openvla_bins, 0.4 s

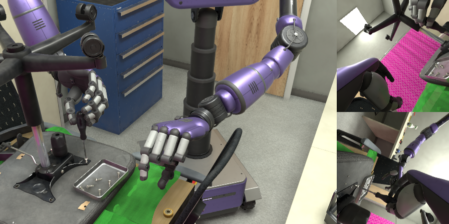R -298 24 1277, 1 72 -69, 100 -4 -2, 26, tips 25 55 218, 37 107 219, 7 108 219, -21 102 213, -48 106 191. L -43 200 1134, -34 91 -24, 51 40 76, 45, tips 27 -33 218, 27 -131 220, 11 -76 130, -17 -70 116, -37 -68 104. Camera 1605, 2 -86 -52

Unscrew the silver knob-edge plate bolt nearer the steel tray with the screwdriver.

126 129 128 130 64 92 16 128 128 128 128 128 128 128 128 128 128 128 128 128 128 128 128 128 128 128 128 128 68 128 128 128 128 128 128 128 128 128 128 128 128 128 128 128
